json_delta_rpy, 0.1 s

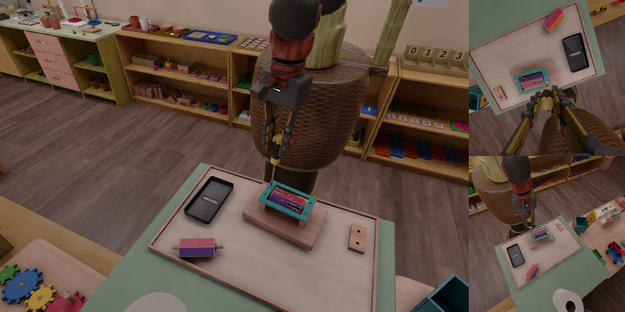R 382 33 933, 0 0 -100, -27 -96 0, 24. Camera 853 170 1312, -67 -36 -65, -47 88 0

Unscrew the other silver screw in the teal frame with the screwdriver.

{"arm": {"position": {"x": 1.0, "y": -0.3, "z": -1.0}, "grip": 0.11}}
